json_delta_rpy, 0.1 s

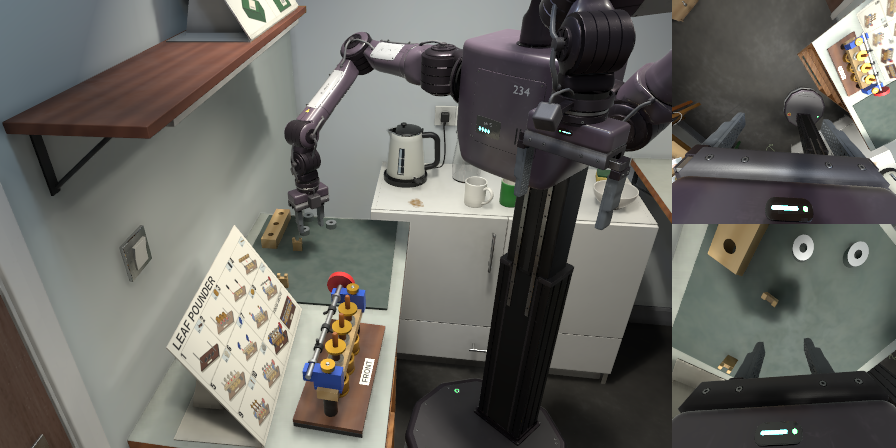R 298 -499 124, 0 0 -100, -99 12 0, 56. L 431 297 576, 0 0 -100, 0 -100 0, 110. Base. Camera 1044 599 930, -52 -68 -52, -78 63 -4

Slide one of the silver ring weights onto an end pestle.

{"right": {"position": {"x": -9.3, "y": -19.9, "z": -8.2}}}
